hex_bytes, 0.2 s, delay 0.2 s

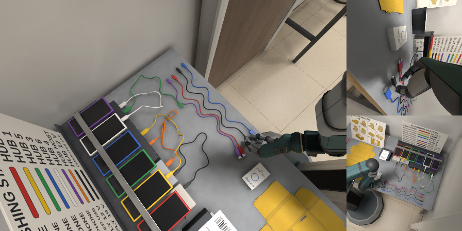R 255 687 127, -41 72 56, -81 0 -59, 6, tips 15 32 124, 16 63 125, 6 44 73. Base. Camera 719, -5 95 31, 100 5 0

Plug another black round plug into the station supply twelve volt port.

8427FF83D800800800FC67FE8217F57FF7E27FA7FE7FF7CC800800800
